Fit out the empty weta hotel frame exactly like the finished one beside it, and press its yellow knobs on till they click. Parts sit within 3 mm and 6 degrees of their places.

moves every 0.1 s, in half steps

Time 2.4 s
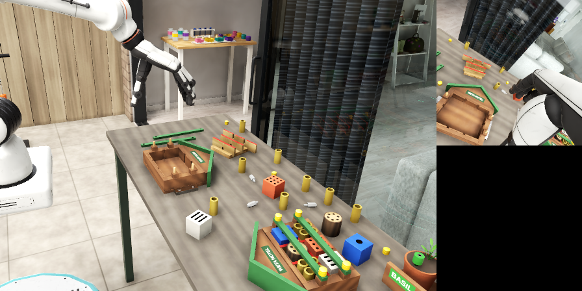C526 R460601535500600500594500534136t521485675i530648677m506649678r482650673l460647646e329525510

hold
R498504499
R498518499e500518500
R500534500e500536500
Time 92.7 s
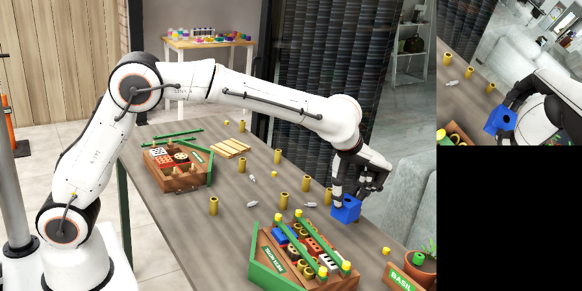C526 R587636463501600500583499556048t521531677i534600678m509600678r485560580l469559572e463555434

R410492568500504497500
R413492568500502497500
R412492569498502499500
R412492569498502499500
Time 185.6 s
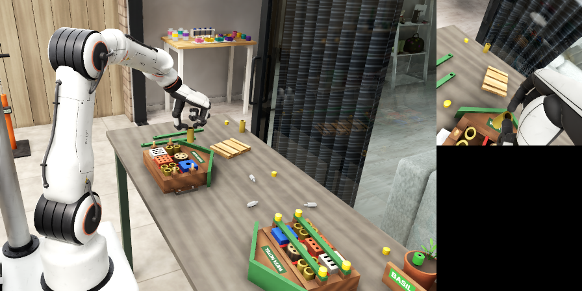C526 R483642573499600501589500545008t525545655i525584657m509564589r486561580l469559573e427548457

R443522493
R477534498
R496526499
Rt500504498i501495498l500500499
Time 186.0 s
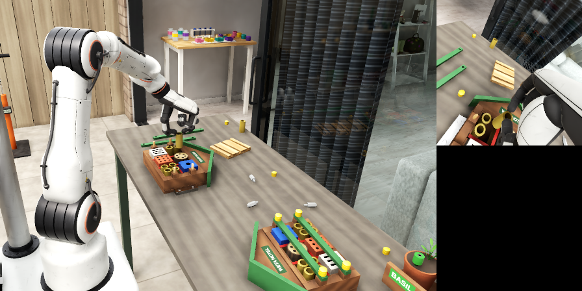C526 R472648572498600500590502544008t525545655i525584657m509564589r486561580l469559573e426548457

Rt499504498i500496498l501500500
Rt499503499i500497499m500500501r500500501l501499501
R501500498502502501500m500499503r500499502l501499502
R500510493503502500500r500499503l501499502
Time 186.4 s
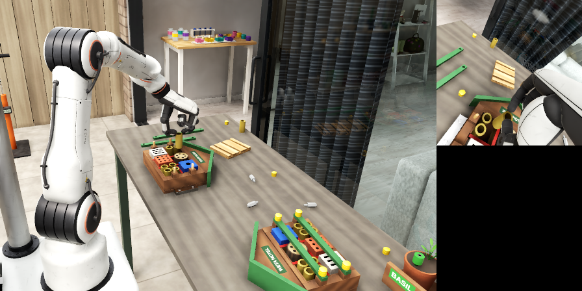C526 R472648572497600501590502544008t524545655i525584657m509563591r486560581l469559573e426548457

R500520490m500500503l501499502
R496520495501500498500
R496518502
R498520503
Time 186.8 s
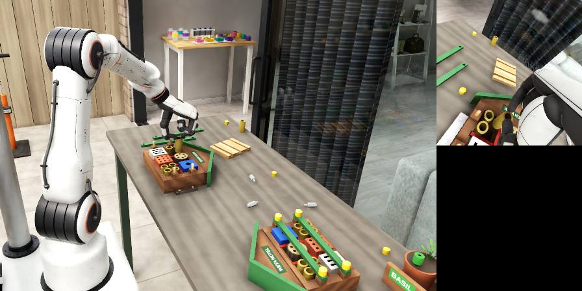C526 R472652572498600502590501544008t524545655i525584657m509563593r486560583l469558575e426549458

R500522500
R501532498
R502540497501500498500
R504540498
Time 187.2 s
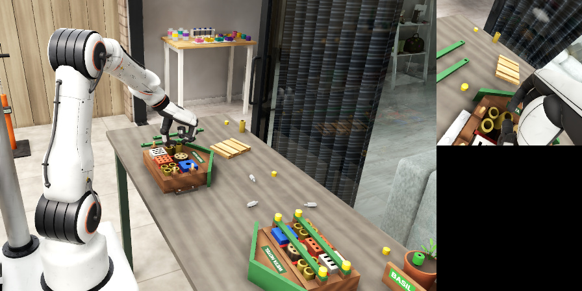C526 R472660572499600501590501544008t524545655i525584657m509563593r486560583l469558575e427550461

R501530498
R501516498
hold
R500500497
